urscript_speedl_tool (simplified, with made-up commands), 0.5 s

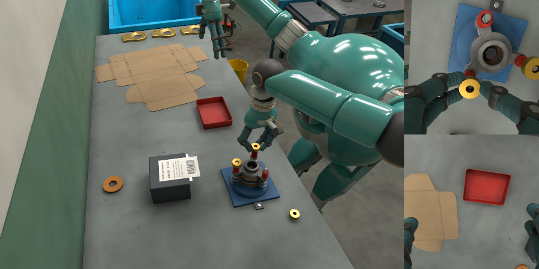R 21 443 888, 0 100 0, 39 0 -92, 126, tips 0 -75 146, 12 74 147, -12 74 147. L 144 592 559, -1 100 -1, -92 -1 -40, 16, tips 0 17 145, 12 -16 145, -12 -17 146. Base. Camera 715, -1 70 72, 100 1 0

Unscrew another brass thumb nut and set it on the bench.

right: speedl(in_tool([0.000, 0.000, 0.000, 0.00, 0.00, 0.00]), a=5)
right: rq_move(0)
right: set_thumb([0.000, 0.000, 0.000])
right: set_index([0.000, 0.000, 0.000])
right: set_middle([0.000, 0.000, 0.000])
left: speedl(in_tool([0.003, -0.003, 0.000, 0.01, 0.00, -2.09]), a=5)
left: rq_move(247)
left: set_thumb([0.000, 0.044, 0.020])
left: set_index([0.000, -0.031, 0.012])
left: set_middle([0.000, -0.035, 0.013])
set_base([0.000, 0.000, 0.000])
